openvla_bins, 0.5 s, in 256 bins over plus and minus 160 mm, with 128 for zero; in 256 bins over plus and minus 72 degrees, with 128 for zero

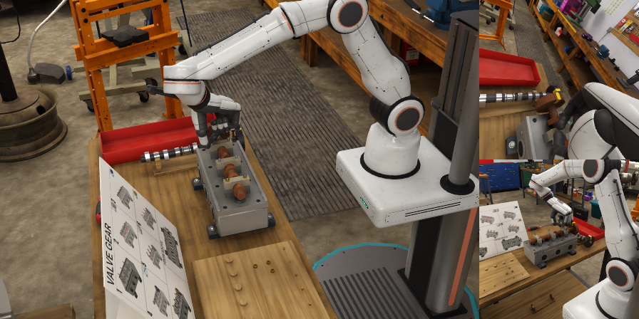R -72 -44 1511, 6 83 55, 49 -50 71, 0, tips 24 54 154, 26 79 156, 9 63 97, -14 58 86, -31 57 78. Base. Camera 958, -5 -83 -56

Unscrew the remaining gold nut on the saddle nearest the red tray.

128 126 130 123 53 78 0 128 130 126 128 126 127 128 128 124 128 129 126 128 129 125 128 128 128
